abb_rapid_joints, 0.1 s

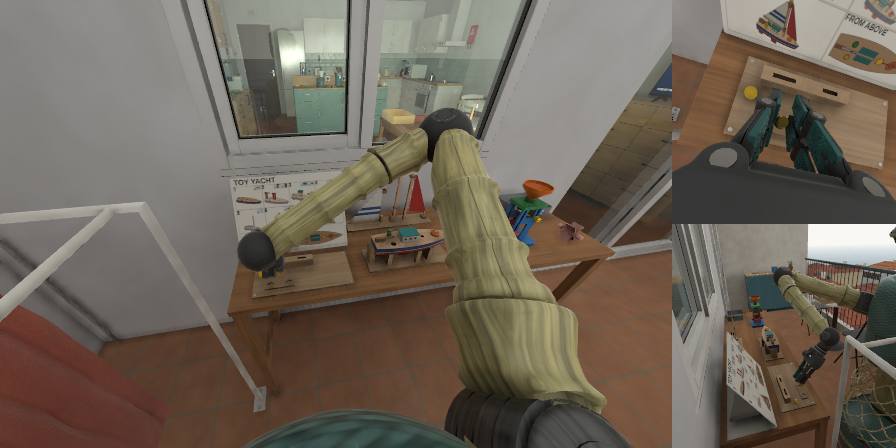R joints 114 33 60 130 61 79 117, 654 -77 92, 56 -16 -81, -27 -96 0, 17. Torso joints 525. Camera 129 -38 620, 72 -35 -60, -43 -90 0
MoveAbsJ [114.4,33.1,60.5,130.2,61.3,79.0,116.9], vmax, fine, tool0;
g_MoveTo 16.8;
Set_torso [525.4];

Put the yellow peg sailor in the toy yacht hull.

MoveAbsJ [117.5,39.1,59.7,133.1,62.4,78.6,113.0], vmax, fine, tool0;
g_MoveTo 0.0;
